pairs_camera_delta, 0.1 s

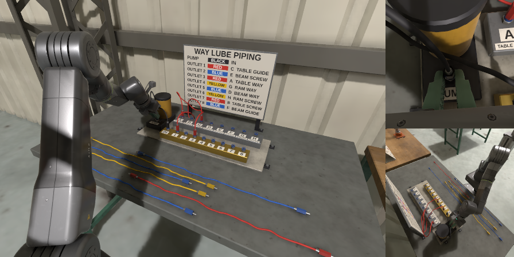R -185 -64 1011, 24 44 86, 90 24 -37, 13. Base. Camera 1356, 0 -85 -53

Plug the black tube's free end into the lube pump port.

position x=+0 y=+11 z=+7 rotation rx=-0.6 ry=-0.1 rz=+0.3 grip=-13 | base forward=+0 left=+0 turn_left=+0.0
